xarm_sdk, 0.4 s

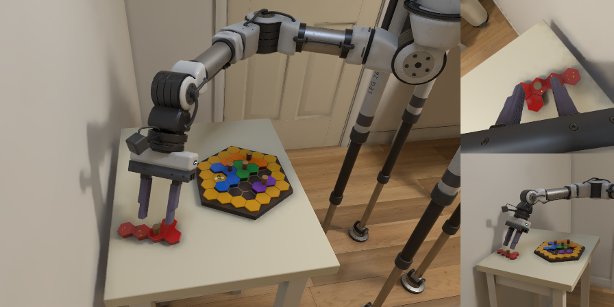R 886 7 902, 38 39 -84, 72 -69 0, 40. Camera 999 422 1390, -42 -65 -63, -86 51 4
arm.set_servo_cartesian([886.1, 6.8, 902.5, 179.8, -33.3, 46.3])
arm.set_gripper_position(311)

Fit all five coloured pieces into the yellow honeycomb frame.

arm.set_servo_cartesian([892.0, 14.4, 879.5, 179.8, -33.3, 46.3])
arm.set_gripper_position(187)
